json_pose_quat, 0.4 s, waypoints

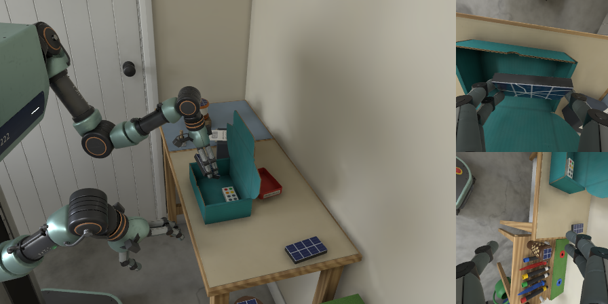R 474 -158 152, 41 39 -82, 73 40 55, 107, tips 0 -63 145, 12 61 147, -12 61 147. L 547 245 123, 22 9 -97, -42 91 -1, 100, tips 0 61 146, 12 -61 146, -12 -52 148. Base. Camera 652 -746 836, -3 83 -56, 100 6 4
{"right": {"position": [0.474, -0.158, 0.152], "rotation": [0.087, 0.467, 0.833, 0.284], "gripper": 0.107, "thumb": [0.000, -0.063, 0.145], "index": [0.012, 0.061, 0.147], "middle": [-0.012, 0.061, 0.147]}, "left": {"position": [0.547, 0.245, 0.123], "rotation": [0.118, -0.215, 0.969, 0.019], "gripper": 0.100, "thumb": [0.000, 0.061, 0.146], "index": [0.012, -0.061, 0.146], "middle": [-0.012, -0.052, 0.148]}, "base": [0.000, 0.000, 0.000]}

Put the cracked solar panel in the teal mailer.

{"right": {"gripper": 0.108}, "left": {"position": [0.553, 0.226, 0.122], "rotation": [0.112, -0.176, 0.978, 0.018], "gripper": 0.085, "thumb": [0.000, 0.044, 0.148], "index": [0.012, -0.042, 0.148], "middle": [-0.012, -0.045, 0.148]}}
